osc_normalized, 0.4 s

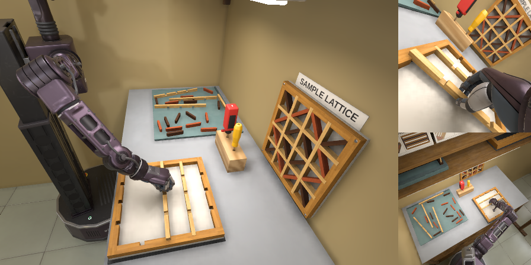R 265 -636 40, 10 -10 -99, 95 -28 13, 8, tips 14 30 104, 21 50 105, 6 50 105, -8 35 47, -18 35 43. Base. Camera 141 -1055 614, 41 68 -61, 88 -48 5

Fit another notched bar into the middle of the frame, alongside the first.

[0.013, 0.007, -0.055, 0.029, 0.107, -0.007, 1.00, 0.000, 0.000, 0.000, 0.000, 0.000, 0.000, 0.000, 0.000, 0.000, 0.000, 0.000, 0.000, 0.000, 0.000, 0.000, 0.000, 0.000, 0.000]
